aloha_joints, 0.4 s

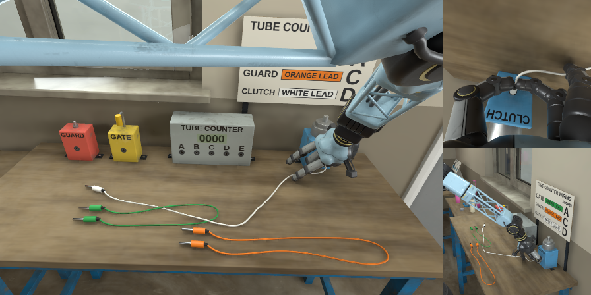R joints 29 90 45 58 -44 26 -133, 991 -52 842, 39 28 -88, -72 68 -11, 0, tips 0 -16 157, 30 98 175, 0 6 157, -30 101 174. Torso joints 736. Base. Camera 236 -231 1342, 65 53 -54, 65 -76 4
[0.509, 1.569, 0.779, 1.012, -0.775, 0.457, -2.320, 0.00, 0.000, -0.016, 0.157, 0.030, 0.098, 0.175, 0.000, 0.006, 0.157, -0.030, 0.101, 0.174, 0.736, 0.000, 0.000, 0.000]

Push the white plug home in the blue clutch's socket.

[0.530, 1.547, 0.772, 1.054, -0.782, 0.444, -2.323, 0.21, 0.000, -0.029, 0.158, 0.030, 0.123, 0.158, 0.000, 0.028, 0.161, -0.030, 0.121, 0.161, 0.737, 0.000, 0.000, 0.003]
